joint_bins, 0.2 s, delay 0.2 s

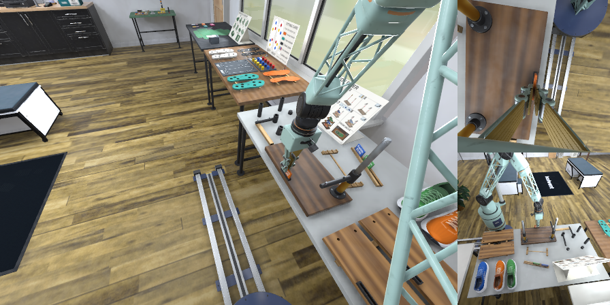R joints -30 37 118 0 25 -25, 606 336 79, 0 0 -100, -82 58 0, 4. Torso joints 23. Base. Head 37 48. Camera 43 258 731, 53 41 -74, 61 -80 0

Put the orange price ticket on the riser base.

128 128 128 128 128 128 30 128 128 128 128 128 128
